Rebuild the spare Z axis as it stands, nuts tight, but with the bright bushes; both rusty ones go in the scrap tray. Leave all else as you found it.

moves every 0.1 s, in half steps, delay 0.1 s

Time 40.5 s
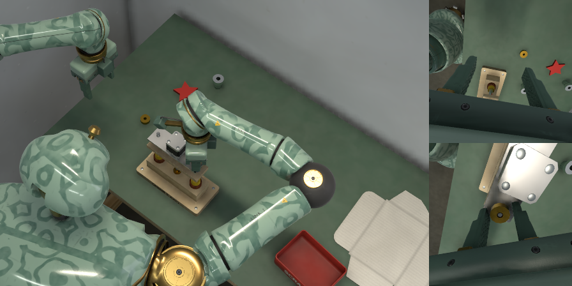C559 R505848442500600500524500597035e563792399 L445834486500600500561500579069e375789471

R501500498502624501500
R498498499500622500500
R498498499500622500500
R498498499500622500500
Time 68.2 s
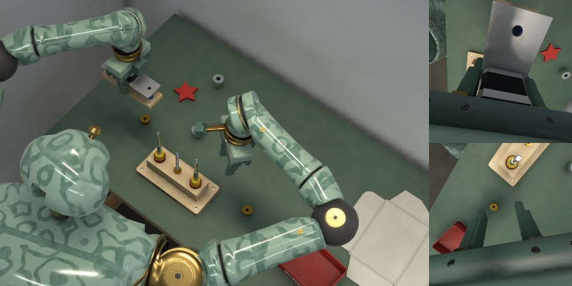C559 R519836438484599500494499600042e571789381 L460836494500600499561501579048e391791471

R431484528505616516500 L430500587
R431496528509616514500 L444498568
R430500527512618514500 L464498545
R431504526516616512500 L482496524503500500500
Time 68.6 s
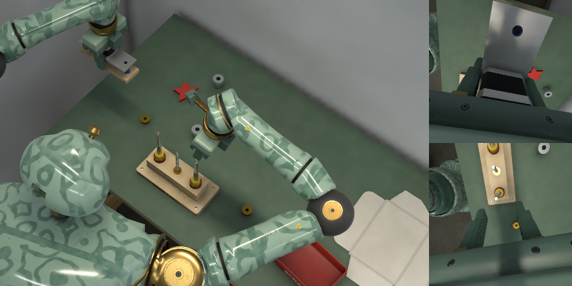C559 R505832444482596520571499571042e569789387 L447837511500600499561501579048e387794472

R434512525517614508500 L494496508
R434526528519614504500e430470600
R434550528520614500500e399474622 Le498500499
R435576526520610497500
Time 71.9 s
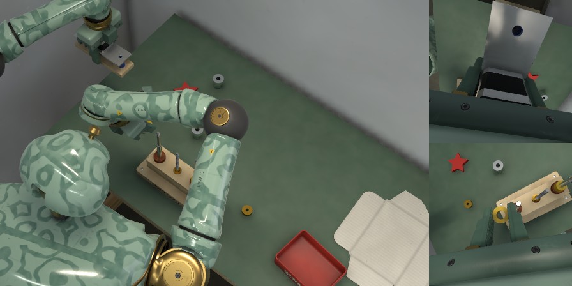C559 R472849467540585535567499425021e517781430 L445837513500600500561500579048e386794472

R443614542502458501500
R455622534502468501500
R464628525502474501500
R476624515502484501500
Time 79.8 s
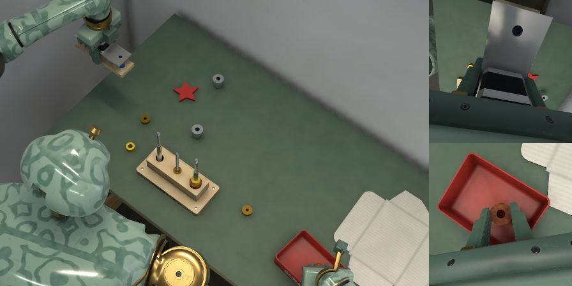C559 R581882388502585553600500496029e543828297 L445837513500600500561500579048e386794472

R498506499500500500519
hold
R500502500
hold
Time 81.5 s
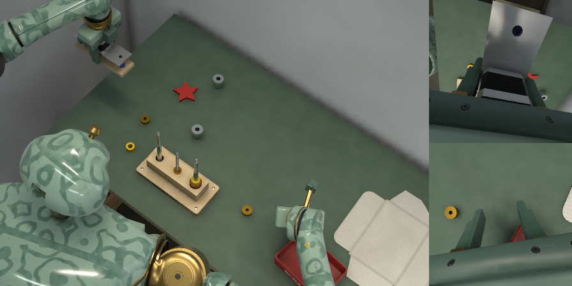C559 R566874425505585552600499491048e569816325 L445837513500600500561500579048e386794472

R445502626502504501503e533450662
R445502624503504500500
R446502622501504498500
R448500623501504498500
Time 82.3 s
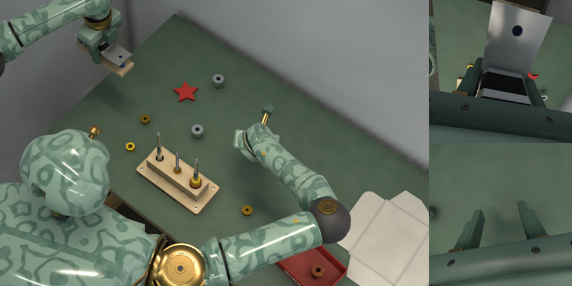C559 R541876480508585552599500485051e568803395 L445837513500600500561500579048e386794472

R446500622500504500500
R446500622500504500500
R448500623503504500500
R448500623503504500500
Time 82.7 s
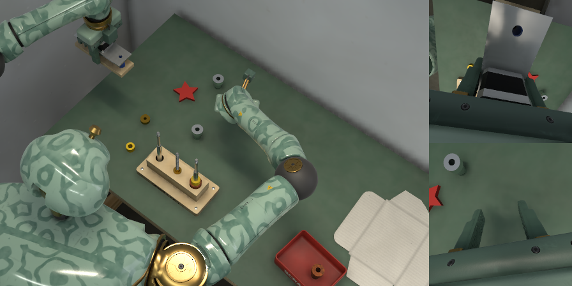C559 R530877506509585551598500482051e550807417 L445837513500600500561500579048e386794472

R450500617503504500500
R459498592503504500500
R474498558
R491498528
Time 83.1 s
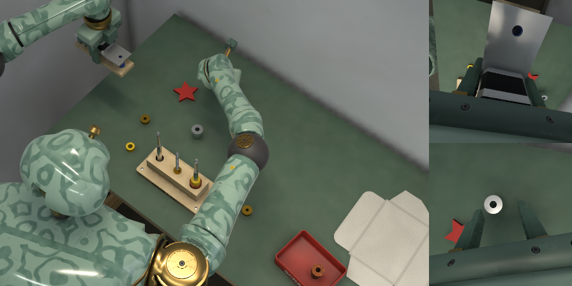C559 R520878528511585551598500479051e527813431 L445837513500600500561500579048e386794472

R500498510
hold
hold
hold
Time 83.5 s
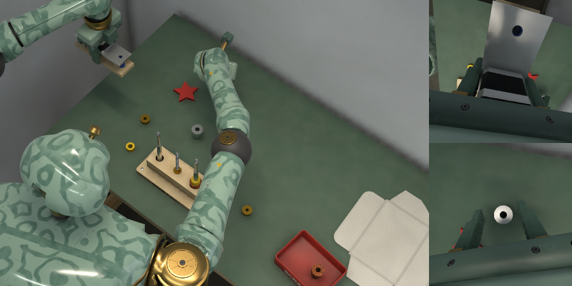C559 R519878530511585552598500479051e524814432 L445837513500600500561500579048e386794472

hold
hold
R501498496
hold
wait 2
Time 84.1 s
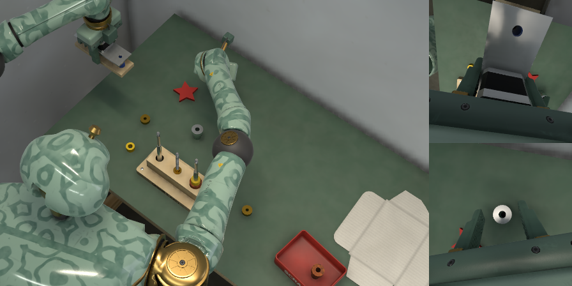C559 R519878530511585552598500479051e525814432 L445837513500600500561500579048e386794472

R500512500500500500495
R500528500500500500494
R498534499
R498526499
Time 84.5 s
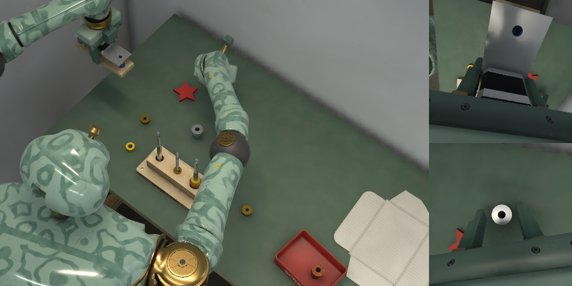C559 R519883530511585552598500479045e523817432 L445837513500600500561500579048e386794472

R500514497
hold
hold
R498498499500500500460
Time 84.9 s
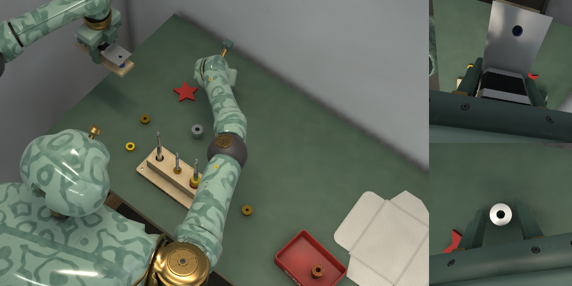C559 R519885530511585552598500479045e523819432 L445837513500600500561500579048e386794472

R498498499500500500460
R498498499500500500470
R501498498
hold
hold
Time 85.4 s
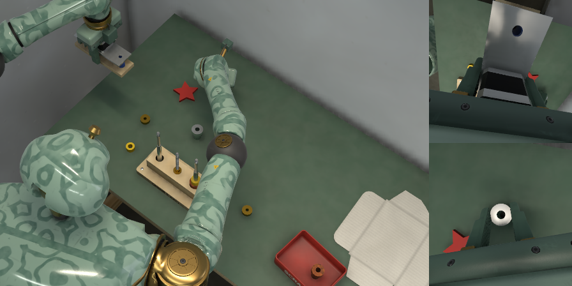C559 R519885530511585552598500479029e522819432 L445837513500600500561500579048e386794472

R501478498
R498456493500502500500
R487428478500510500500
R475412454500518500500
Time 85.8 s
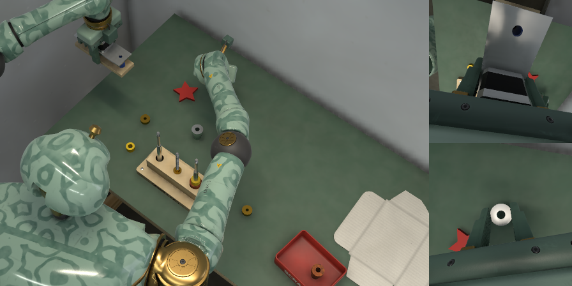C559 R519879529511585552598500478029e524816432 L445837513500600500561500579048e386794472

R464414428500528500500
R455426409500534500500e530406480
R450432403500538500500e513414482
R450432403497540500500e500422483
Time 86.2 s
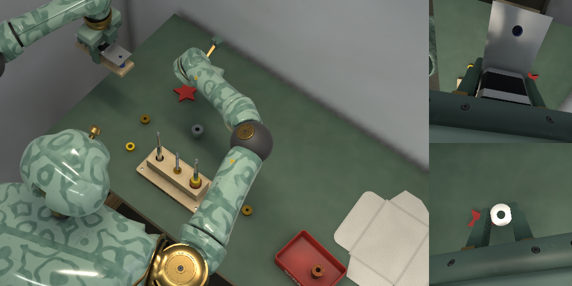C559 R511862515522584549591500459029e534798427 L445837513500600500561500579048e386794472

R447432403497540500500e487428488
R447430403499540502500e478428489
R447432403500540500500e471432488
R446430402500540500500e466430485
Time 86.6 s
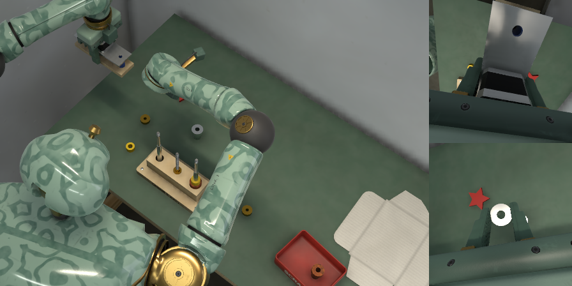C559 R499846493536584540573501432029e531779423 L445837513500600500561500579048e386794472

R447434400497540500500
R447436403497538500500
R445450399500532500500
R445472399500524500500
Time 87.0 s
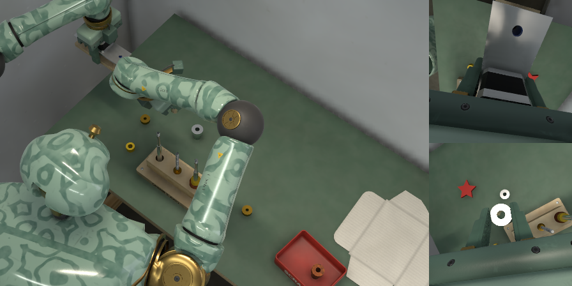C559 R489834472545585529553501416029e524767420 L445837513500600500561500579048e386794472

R457492420498514499500
R472504447
R486506472
R493502490
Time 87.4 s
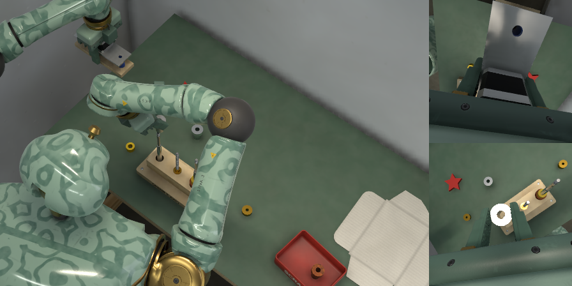C559 R483834460547584526548500412029e521764420 L445837513500600500561500579048e386794472

hold
hold
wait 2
R498500499
R497504500
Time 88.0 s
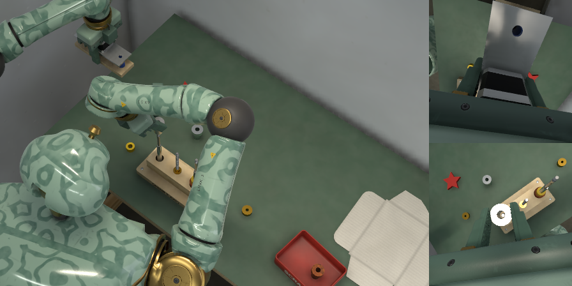C559 R482834460547585526548500412029e521764420 L445837513500600500561500579048e386794472

R497516500
R500530500
R500552500
R500568497
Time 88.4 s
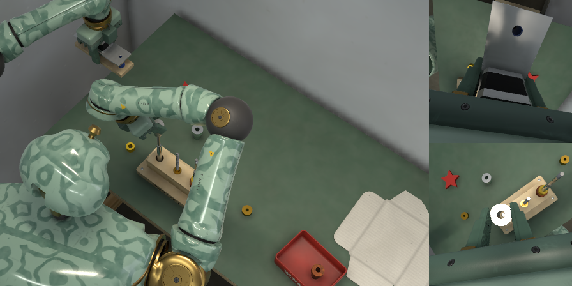C559 R482841461547585526548500412029e520768423 L445837513500600500561500579048e386794472

R500566497
R498556499
R500558497
R500568497
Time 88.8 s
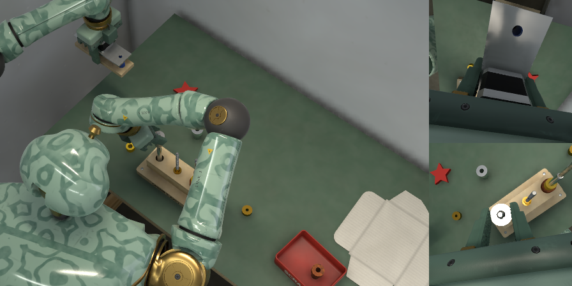C559 R482854461547585525548500412029e520777427 L445837513500600500561500579048e386794472

R498576499
R498574499
R498558499
R498540499
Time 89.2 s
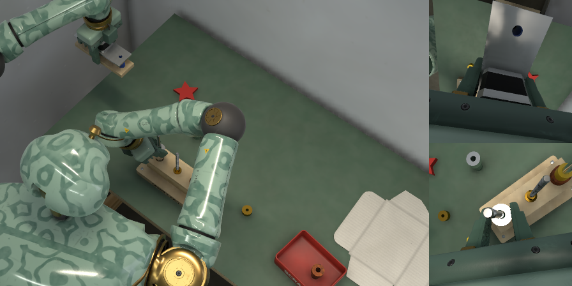C559 R482869460546585525548500412029e518787431 L445837513500600500561500579048e386794472

R498518499
R500504500
hold
hold
R498516499
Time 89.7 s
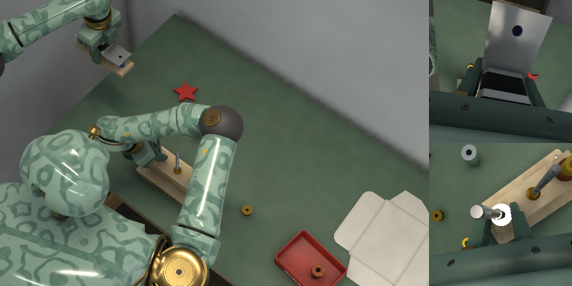C559 R482872460546585525548500412029e518789432 L445837513500600500561500579048e386794472

R500530500500504500500
R501522498500528500500
R500504497502552501500
R501502496502564501500
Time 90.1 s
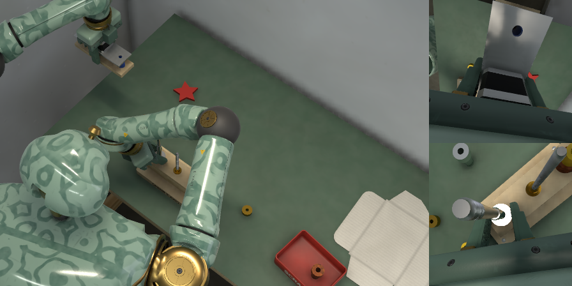C559 R482876460551585516531499405029e515793433 L445837512500600500561500579048e386794472

R499500494502562501500
R498496496502540501500
R498490499502516501500
R498490499
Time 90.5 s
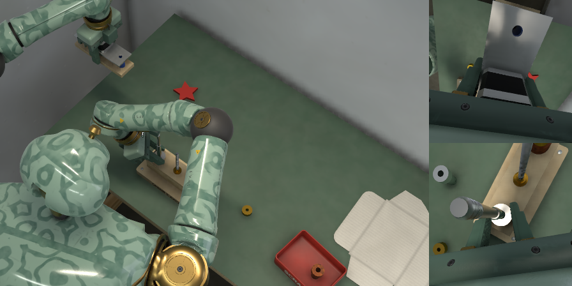C559 R482876460553585500502499400029e513796434 L445837513500600500561500579048e386794472

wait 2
R498504499
R498514499
R498516499
hold
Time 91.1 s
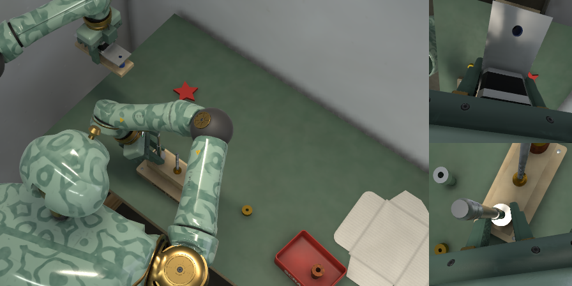C559 R482875460554584501501500400029e512796434 L445837512500600500561500579048e386794472

R498510499
R498502499
hold
hold
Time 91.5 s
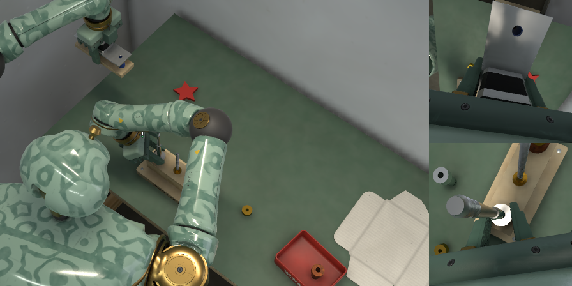C559 R482876460554584501501500400029e512796434 L445837513500600500561500579048e386794472

hold
hold
R498502499499500502517
hold
hold
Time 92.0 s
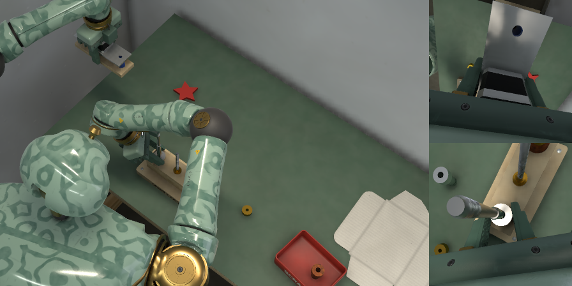C559 R482876460553584500501500400046e512796434 L445837513500600500561500579048e386794472

hold
R497498498
R482494497
R463488500500496500500
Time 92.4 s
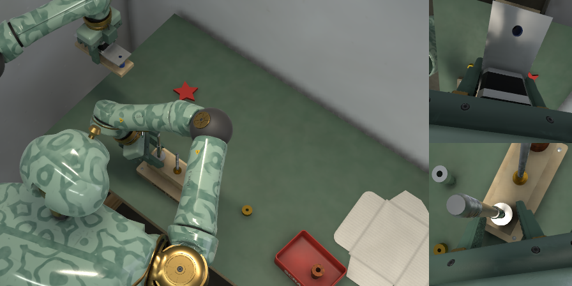C559 R481876460553585500501500400046e512796435 L445837513500600500561500579048e386794472

R443484512500476500500
R432482524500454500500
R439488542500424500500
R452500554500404500500
